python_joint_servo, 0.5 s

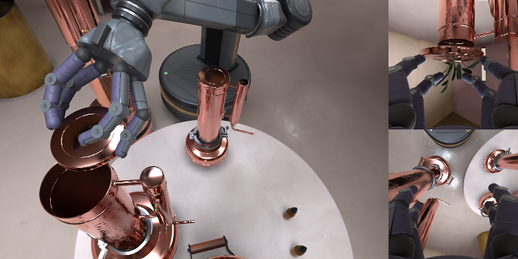R joints 89 29 -78 113 94 -101 -6, 534 24 572, 0 0 -100, 0 100 0, 151, tips 22 -87 176, 22 87 176, -22 87 176, -22 -87 176. L joints 40 47 -28 96 19 -64 -47, 859 447 624, 84 23 -49, -26 96 0, 118, tips 22 66 176, 22 -71 175, -22 -31 174, -22 31 174. Torso joints 469. Camera 891 714 921, -42 -38 -82, -68 74 1
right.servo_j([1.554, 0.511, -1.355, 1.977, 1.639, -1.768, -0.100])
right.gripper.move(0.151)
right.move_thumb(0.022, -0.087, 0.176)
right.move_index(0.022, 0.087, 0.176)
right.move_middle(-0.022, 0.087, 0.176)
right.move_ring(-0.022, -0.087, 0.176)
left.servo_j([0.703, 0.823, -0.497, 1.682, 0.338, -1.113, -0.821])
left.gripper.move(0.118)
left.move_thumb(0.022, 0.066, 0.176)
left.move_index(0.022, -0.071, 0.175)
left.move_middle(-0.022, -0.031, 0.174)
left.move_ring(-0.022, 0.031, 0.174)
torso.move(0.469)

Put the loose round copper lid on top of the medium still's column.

left.servo_j([0.820, 0.717, -0.560, 1.411, 0.274, -0.972, -0.846])
left.gripper.move(0.103)
left.move_thumb(0.022, 0.050, 0.176)
left.move_index(0.027, -0.043, 0.176)
left.move_ring(-0.022, 0.030, 0.174)
